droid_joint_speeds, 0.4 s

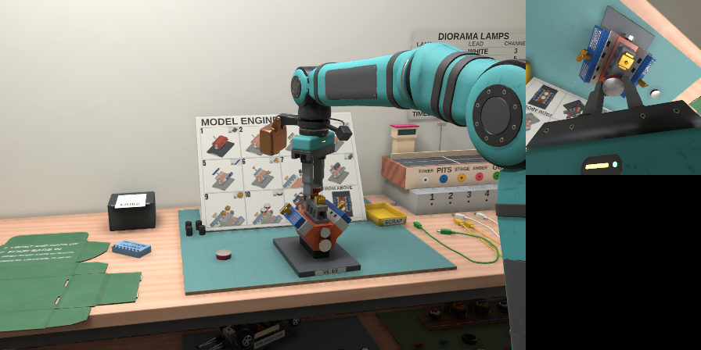R joints -30 9 86 0 85 -33, 657 346 168, 0 0 -100, -89 45 0, 34. Camera -433 289 473, 96 15 -24, 15 -99 -1

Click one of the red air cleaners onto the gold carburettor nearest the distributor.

[0.00, -0.01, 0.01, -0.01, 0.00, 0.01, 0.59]
